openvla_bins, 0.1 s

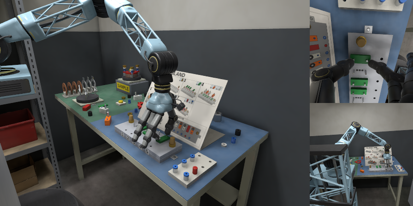R 29 120 764, 1 94 34, -75 23 -62, 35, tips 0 -30 175, 30 115 165, 0 28 177, -30 112 167. Base. Camera 443, 0 -94 -35

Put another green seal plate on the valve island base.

128 126 127 128 128 128 75 128 127 128 128 128 128 128 128 128 128 128 128 128 128 128
